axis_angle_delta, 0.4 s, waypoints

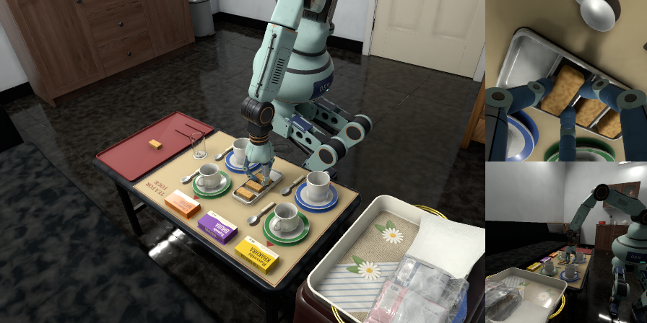R 131 -509 461, 0 -1 -100, 1 -100 1, 30, tips 0 -25 147, 18 13 146, -18 13 146. Base. Camera 741 -1175 1240, -57 55 -62, 74 67 -8

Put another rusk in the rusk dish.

position: 0.0 0.0 0.1; rotation: -0.41 -0.90 0.15 0.1; gripper: 3.0; thumb: 0.0 -0.1 0.0; index: 0.1 0.1 0.0; middle: -0.1 0.0 0.0
base: 0.0 0.0 0.0
